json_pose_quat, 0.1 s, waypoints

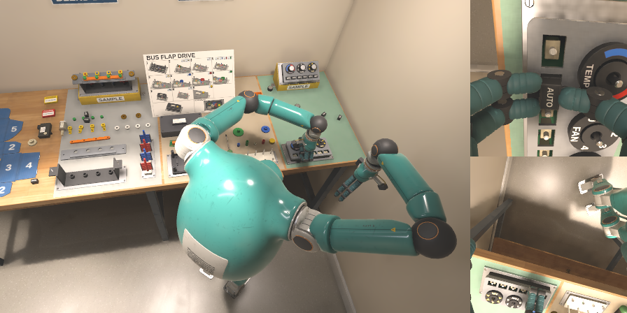R 290 -301 245, 0 0 -100, -93 36 0, 126, tips 0 -75 146, 12 74 147, -12 74 147. L 452 -56 41, 4 4 -100, 68 73 5, 12, tips 0 16 129, 12 -13 130, -12 -13 130. Base. Camera -443 -192 1217, 49 26 -83, 58 -81 8
{"right": {"position": [0.290, -0.301, 0.245], "rotation": [0.002, 0.565, -0.825, 0.000], "gripper": 0.126, "thumb": [0.000, -0.075, 0.146], "index": [0.012, 0.074, 0.147], "middle": [-0.012, 0.074, 0.147]}, "left": {"position": [0.452, -0.056, 0.041], "rotation": [0.011, 0.368, 0.929, 0.025], "gripper": 0.012, "thumb": [0.000, 0.016, 0.129], "index": [0.012, -0.013, 0.130], "middle": [-0.012, -0.013, 0.130]}, "base": [0.000, 0.000, 0.000]}

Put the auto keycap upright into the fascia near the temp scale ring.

{"right": {"rotation": [-0.001, 0.563, -0.827, -0.001]}, "left": {"rotation": [0.009, 0.368, 0.929, 0.026], "gripper": 0.015, "thumb": [0.000, 0.018, 0.129], "index": [0.012, -0.015, 0.130], "middle": [-0.012, -0.015, 0.130]}}
